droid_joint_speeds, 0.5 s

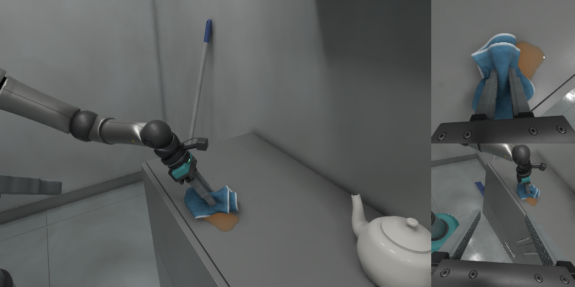R joints 67 41 -37 93 -72 90 -52, 434 -67 1152, 0 77 -64, 98 14 17, 80. L joints 41 32 -31 78 -153 73 31, 590 277 892, 55 11 -83, 19 -98 0, 18. Torso joints 275. Camera 739 -264 1364, -22 85 -48, 97 25 0

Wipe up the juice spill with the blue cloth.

[0.00, 0.00, 0.00, 0.00, 0.00, 0.00, 0.00, 0.00, 0.28, -0.36, -0.15, -0.48, -0.15, -0.10, 0.04, 0.88, 0.000]
